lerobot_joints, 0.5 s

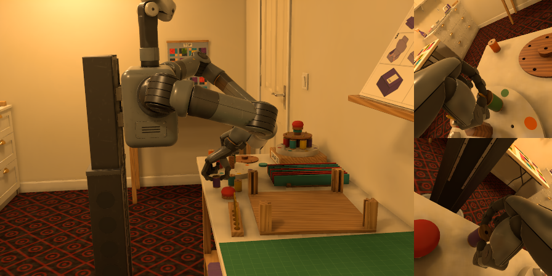R joints 74 21 -93 87 -65 70 80, 276 95 41, 0 0 -100, -98 18 0, 13, tips 17 25 108, 26 65 109, 6 44 70, -13 40 61. L joints 84 78 -110 106 -93 94 -7, 379 353 72, -3 5 -100, 64 -77 -6, 0, tips 17 -36 107, 24 -53 109, 6 -45 63, -14 -43 56. Torso joints 659. Base. Camera 72 -1464 560, 11 97 -22, 99 -12 -2
{"right_j1.pos": 73.6, "right_j2.pos": 21.2, "right_j3.pos": -93.3, "right_j4.pos": 87.5, "right_j5.pos": -64.7, "right_j6.pos": 69.9, "right_j7.pos": 79.8, "right_grip.pos": 13, "right_thumb_x.pos": 16.8, "right_thumb_y.pos": 25.2, "right_thumb_z.pos": 107.7, "right_index_x.pos": 25.6, "right_index_y.pos": 65.2, "right_index_z.pos": 109.3, "right_middle_x.pos": 5.6, "right_middle_y.pos": 44.0, "right_middle_z.pos": 69.8, "right_ring_x.pos": -13.2, "right_ring_y.pos": 40.4, "right_ring_z.pos": 61.3, "left_j1.pos": 83.7, "left_j2.pos": 78.0, "left_j3.pos": -110.4, "left_j4.pos": 105.9, "left_j5.pos": -93.0, "left_j6.pos": 94.3, "left_j7.pos": -7.2, "left_grip.pos": 0, "left_thumb_x.pos": 16.6, "left_thumb_y.pos": -36.4, "left_thumb_z.pos": 106.9, "left_index_x.pos": 24.4, "left_index_y.pos": -52.7, "left_index_z.pos": 108.6, "left_middle_x.pos": 5.6, "left_middle_y.pos": -44.7, "left_middle_z.pos": 63.3, "left_ring_x.pos": -13.6, "left_ring_y.pos": -42.8, "left_ring_z.pos": 56.1, "t1.pos": 659.3, "forward.pos": 0.0, "left.pos": 0.0, "turn_left.pos": 0.0}

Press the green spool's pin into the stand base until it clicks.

{"right_j1.pos": 76.8, "right_j2.pos": 38.5, "right_j3.pos": -90.4, "right_j4.pos": 104.3, "right_j5.pos": -63.4, "right_j6.pos": 78.5, "right_j7.pos": 73.9, "right_grip.pos": 0, "right_thumb_x.pos": 17.5, "right_thumb_y.pos": 29.6, "right_thumb_z.pos": 106.3, "right_index_x.pos": 24.6, "right_index_y.pos": 57.4, "right_index_z.pos": 105.9, "right_middle_x.pos": 5.6, "right_middle_y.pos": 44.1, "right_middle_z.pos": 64.5, "right_ring_x.pos": -13.2, "right_ring_y.pos": 41.4, "right_ring_z.pos": 57.4, "left_j1.pos": 82.1, "left_j2.pos": 76.5, "left_j3.pos": -110.6, "left_j4.pos": 104.1, "left_j5.pos": -93.5, "left_j6.pos": 92.8, "left_j7.pos": -7.4, "left_grip.pos": 0, "left_thumb_x.pos": 19.5, "left_thumb_y.pos": -41.5, "left_thumb_z.pos": 105.3, "left_index_x.pos": 24.5, "left_index_y.pos": -46.9, "left_index_z.pos": 105.5, "left_middle_x.pos": 5.6, "left_middle_y.pos": -44.8, "left_middle_z.pos": 63.2, "left_ring_x.pos": -13.5, "left_ring_y.pos": -42.8, "left_ring_z.pos": 56.0, "t1.pos": 658.9, "forward.pos": 0.0, "left.pos": 0.0, "turn_left.pos": 0.0}
